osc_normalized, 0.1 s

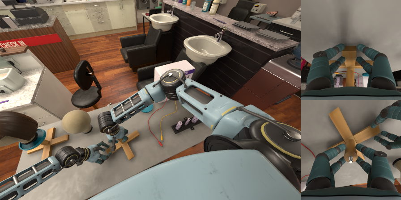R 347 69 107, 0 0 -100, 26 97 0, 21, tips 19 -19 131, 19 19 131, -19 18 131, -19 -19 131. L 328 178 26, 7 -43 -90, 98 18 -1, 28, tips 18 22 131, 19 -22 131, -19 -23 131, -19 23 131. Base. Camera 120 -27 710, 55 -23 -80, -38 -92 0

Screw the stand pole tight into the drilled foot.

[0.000, 0.000, 0.000, 0.000, 0.000, 0.000, 0.77, 0.000, 0.000, 0.000, 0.000, 0.000, 0.000, 0.000, 0.000, 0.000, 0.000, 0.000, 0.000, 0.000, 0.000, 0.000, 0.000, 0.000, 0.000, 0.49, 0.000, 0.000, 0.000, 0.000, 0.000, 0.000, 0.000, 0.000, 0.000, 0.000, 0.000, 0.000, 0.000, 0.000, 0.000]
